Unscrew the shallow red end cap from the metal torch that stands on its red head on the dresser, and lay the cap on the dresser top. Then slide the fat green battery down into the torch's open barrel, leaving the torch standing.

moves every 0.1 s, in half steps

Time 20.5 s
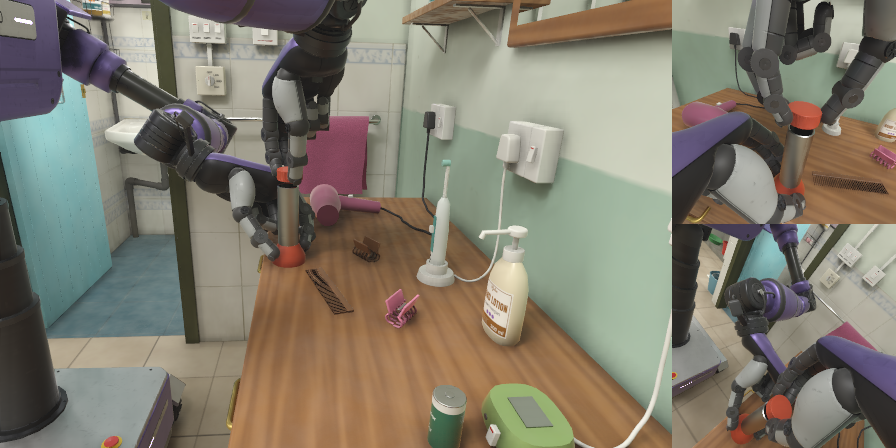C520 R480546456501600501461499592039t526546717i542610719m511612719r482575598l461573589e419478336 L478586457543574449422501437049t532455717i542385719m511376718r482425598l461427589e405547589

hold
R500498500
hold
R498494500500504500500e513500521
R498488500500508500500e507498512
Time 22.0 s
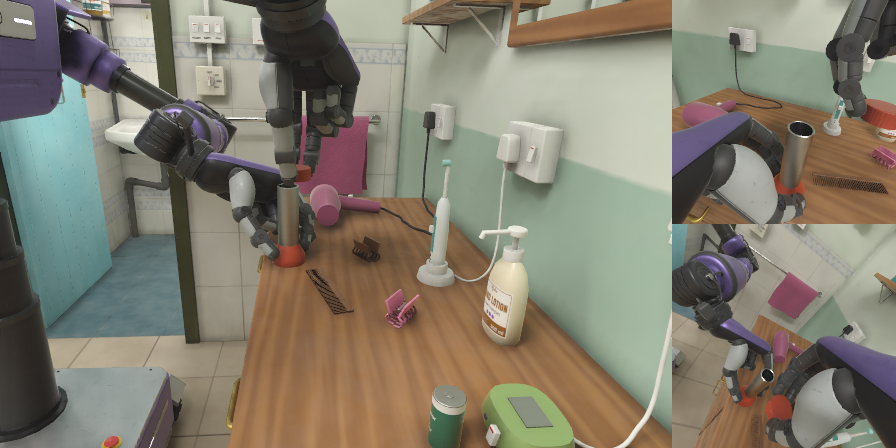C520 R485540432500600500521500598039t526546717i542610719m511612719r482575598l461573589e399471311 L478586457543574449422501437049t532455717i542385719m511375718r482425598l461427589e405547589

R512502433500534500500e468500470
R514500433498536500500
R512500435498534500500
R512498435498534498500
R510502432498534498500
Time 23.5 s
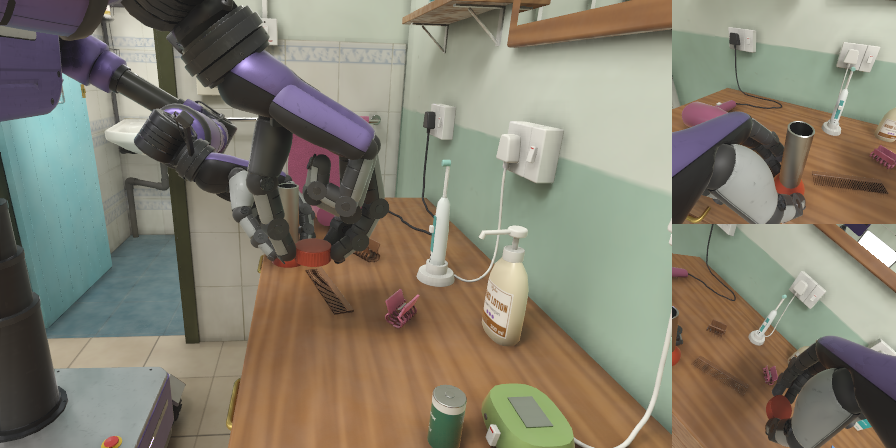C520 R495558385500600501597500524039t526546717i542610719m511612719r482575598l461573589e372474290 L478586457543574449422501437049t532455717i542385719m511375718r482425598l461427589e405547589

R503562476496536500500
R501566480498534500500
R501566482496534500500
R499564488496534500500
R500562496496534500500e556514533
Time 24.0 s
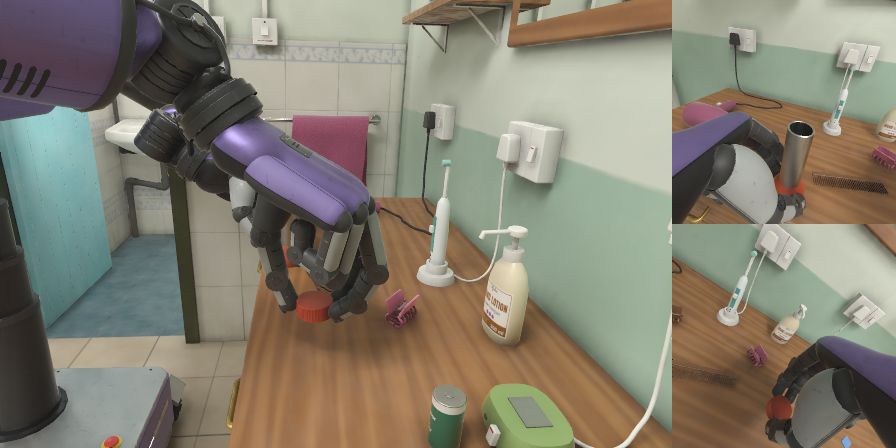C520 R496575380501600501599500488039t526546717i542610719m511612719r482575598l461573589e376479292 L478586457543574449422501437049t532455717i542385719m511375718r482425598l461427589e405547589

R498558500496530502500e558512536
R498552502496524502500e558516538
R498546502496518502500e550518533
R500536502498510500500t502530491e538516526
R500522500
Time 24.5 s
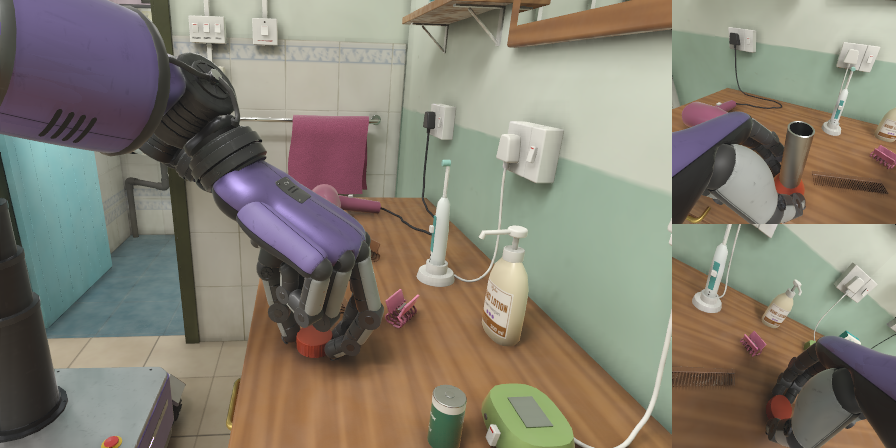C520 R496587380501600500595499470039t526546717i542610719m511612719r482575598l461573589e383482297 L478586457543574449422501437049t532455717i542385719m511375718r482425598l461427589e405547589

R498512502498500502500
R498506502
hold
hold
R496504500500498500500t502522495i499490497m499489496
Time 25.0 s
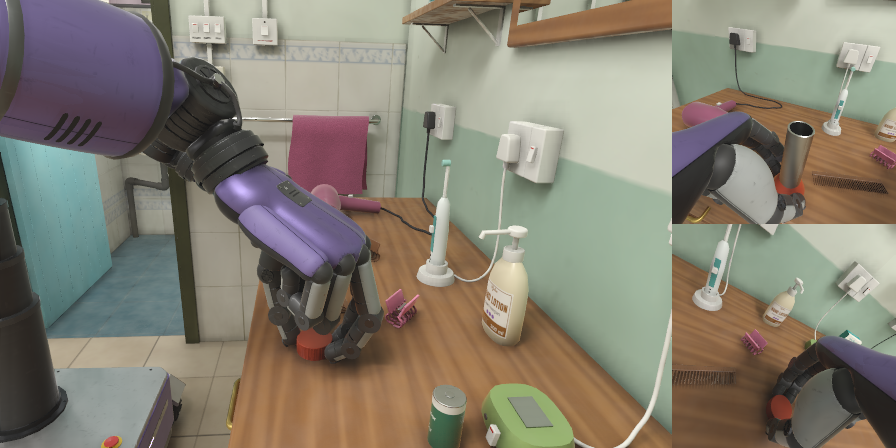C520 R496588380500600500595500470039t526546717i542610719m511612719r482575598l461573589e384483298 L478586457543574449422501437049t532455717i542385719m511375718r482425598l461427589e405547589

R496504500500496500500t500506499i500497499m500497499
Rt500499500i500501500m500501500l500500501
Rt500498500i499502500m500502500l500500501
Rt500497500i499503500m500503500l501500500
Rt500496500i500505500m500505500r500499501l501500500
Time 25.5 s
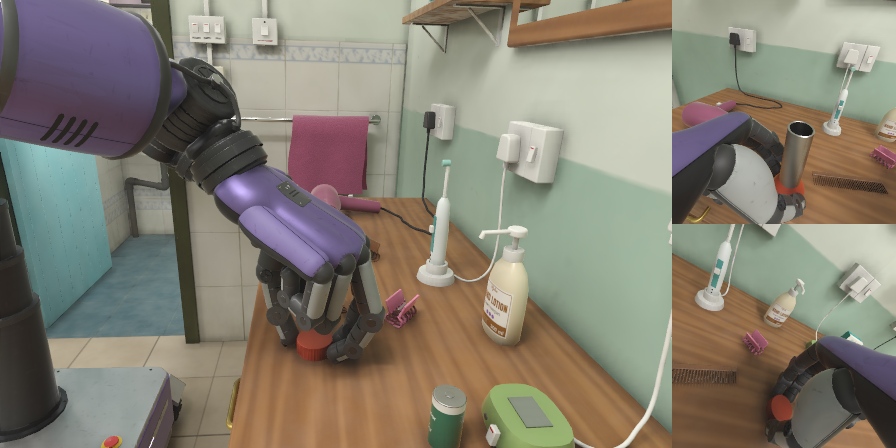C520 R496588380500600500596500471045t526544717i541614719m511616720r482575598l461573589e384483297 L478586457543574449422501437049t532455717i542385719m511375718r482425598l461427589e405547589

R498496500t500488500i500516499m500513499r500499503l501499503
R498484500t500486501i500518500m500510500r500497511l502495506
R500466498500502500500t500493500i500511500m500506500r500498507l501497506
R504452494500504500500t500502500i500501500r501495507l502496506
R513444485500512502500t500505500i500497500r501497506l501497505e527480520
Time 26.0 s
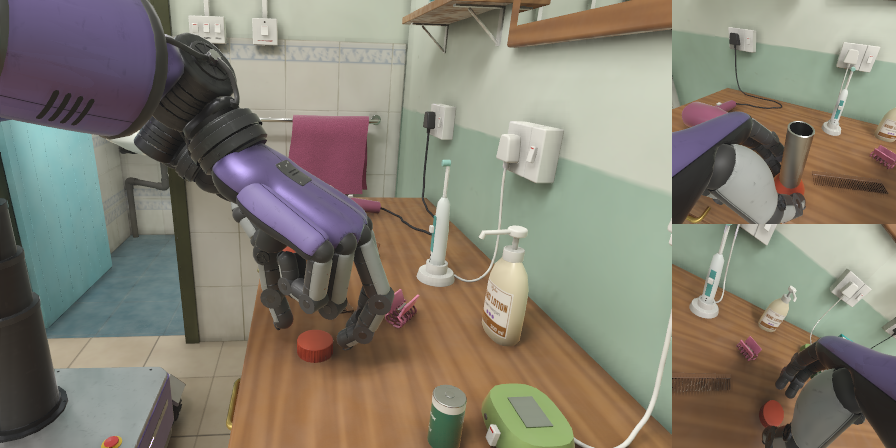C520 R497580379501600500595499468068t526534717i541629719m511627719r483569609l462567598e383481297 L478586457543574449422501437049t532455717i542385719m511375718r482425598l461427589e405547589

R524444473500522502500i500497500l501498505e534478526
R532446462500530502500t500502500r500500503l501500503e542482533
R541448456500534502500r499501503l501501502e548482537
R543462452498536502500l501501502e555486543
R547472449496536500500r499501502l500501502
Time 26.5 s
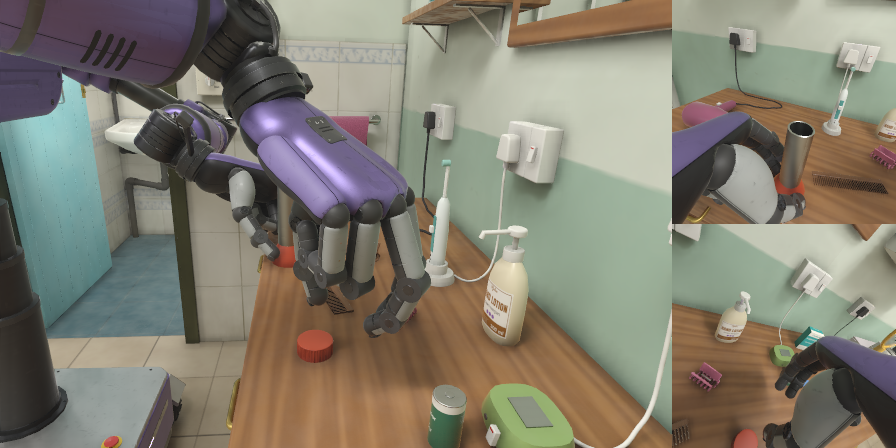C520 R507567368500600501581501441064t526537717i541627719m511627719r483570614l463567603e388475301 L478586457543574449422501437049t532455717i542385719m511375718r482425598l461427589e405547589

R549482445496536500500l500501502
R552490443496536500500
R552498441496538500500r500500501
R554500441496538498500
R550504443496536498500e562508562
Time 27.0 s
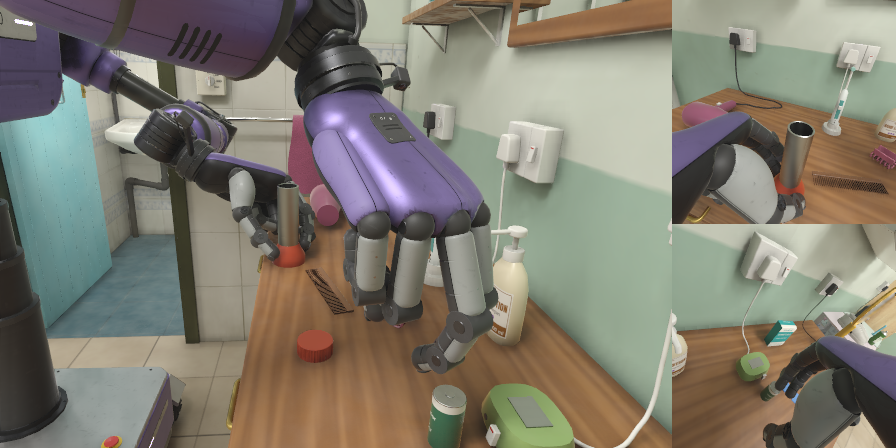C520 R522566352498600502554502416064t526537717i541627719m511627719r482570616l462568604e399475310 L478586457543574449422501437049t532455717i542385719m511375718r482425598l461427589e405547589

R545508447496536498500e562508566
R539512456494534496500
R530516466494530494500
R519518477494520496500
R511512485494512496500
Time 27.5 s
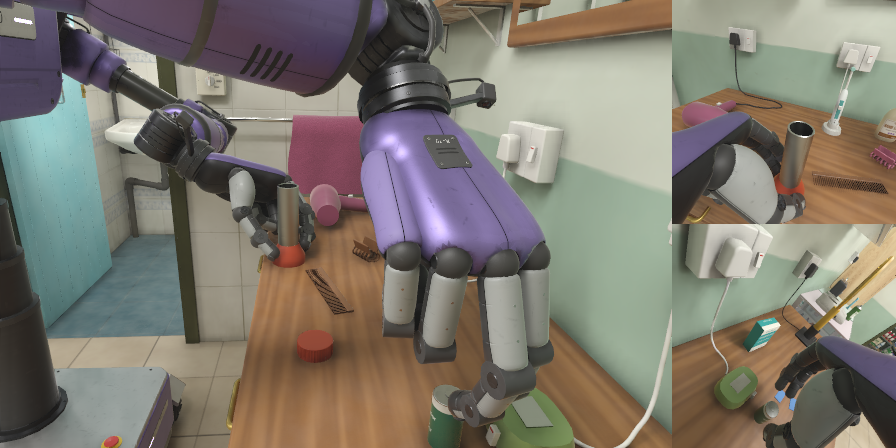C520 R531570342498600502530502405064t526537717i541627719m511627719r482570616l462568604e409477321 L478586457543574449422501437049t532455717i542385719m511375718r482425598l461427589e405547589

R504504492
hold
hold
R498508500t500504500i500497500m500496500
R498516500i500496500m500495500
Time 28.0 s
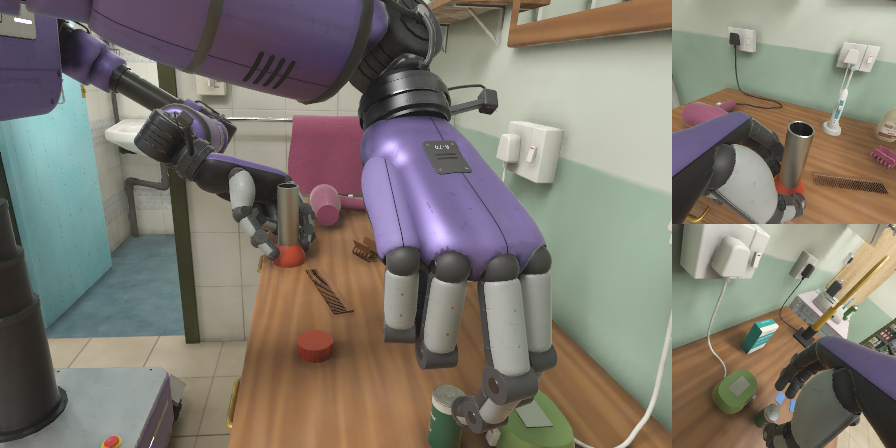C520 R531571341500600500529500404060t526539717i541625719m511625719r482570616l462568604e409478322 L478586457543574449422501437049t532455717i542385719m511375718r482425598l461427589e405547589

R500528500t500504500i500496500m500495500
R500534500t500504500i500496500m500495500
R500532502i500496500m500495500e528520534
R498528500t500504500i500496500m500495500
R498518500t500504500i500496500m500495500
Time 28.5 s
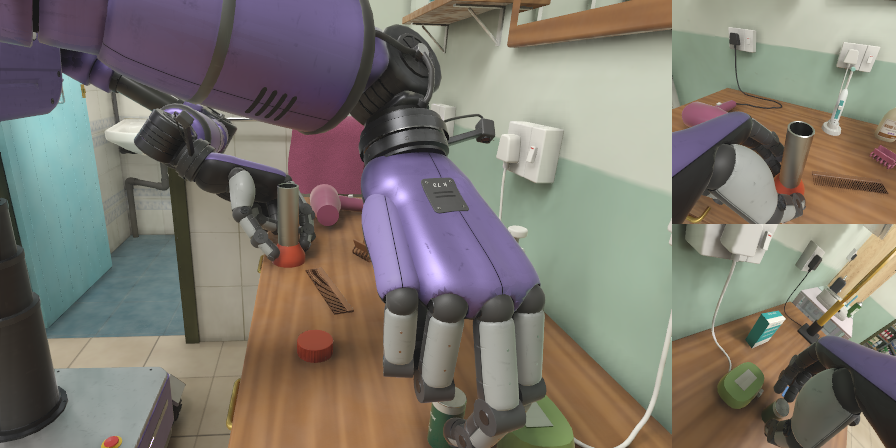C520 R532580342500600500529500404047t527544718i541619719m511617719r482570616l462568604e410481323 L478586457543574449422501437049t532455717i542385719m511375718r482425598l461427589e405547589

R498512498t500504500i500496500m500495500
R498504500t500504500i500496500m500495500
R498500500t500504500i500496500m500495500
Rt500504500i500496500m500495500
Rt500504500i500496500m500495500
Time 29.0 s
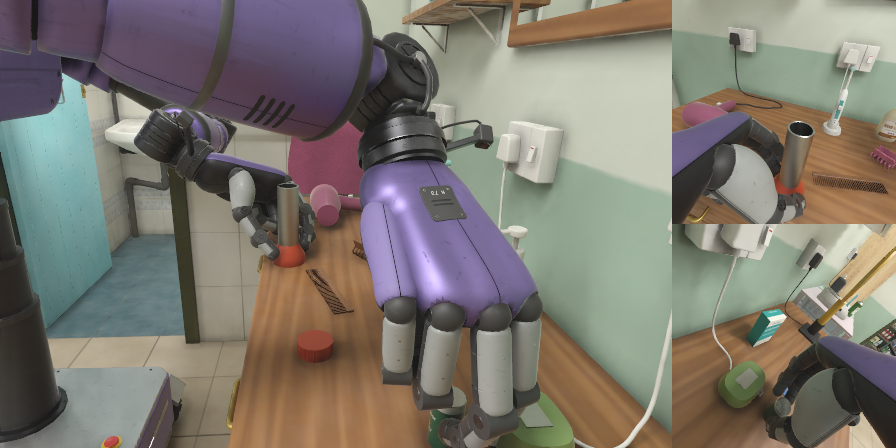C520 R532581341500600500529500404034t527550718i541612719m511608719r482570616l462568604e410482323 L478586457543574449422501437049t532455717i542385719m511375718r482425598l461427589e405547589

Rt500504500i500496500m500495500
Rt499504500i500496500m500495500
Rt499500500i500496500m500495500
Ri500496500m500500499
Ri500496500
